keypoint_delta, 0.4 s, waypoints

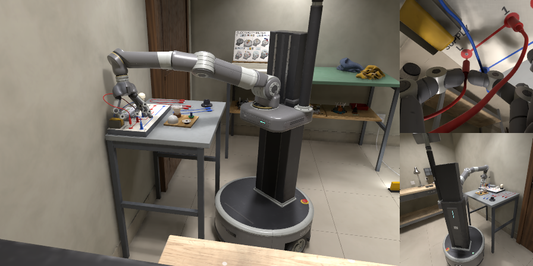R -343 512 1391, 13 97 -18, 83 -1 55, 3, tips 0 -15 159, 30 95 176, 0 12 161, -30 95 176. Base. Camera 1396, 0 39 92, 100 1 0

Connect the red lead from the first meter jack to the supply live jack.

R502504504499499498492501493t500520486i500500500m500469478r500500500 B500500500
